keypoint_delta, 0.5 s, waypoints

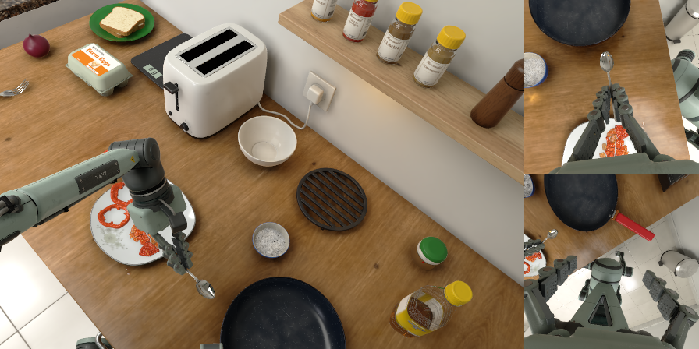R 6 518 -7, 0 100 0, 4 0 -100, 116. L -65 704 258, 30 87 -39, -62 -13 -77, 6. Camera 786, 11 82 56, 99 -13 0

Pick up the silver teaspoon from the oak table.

R500500500 L628467580426500488403511482
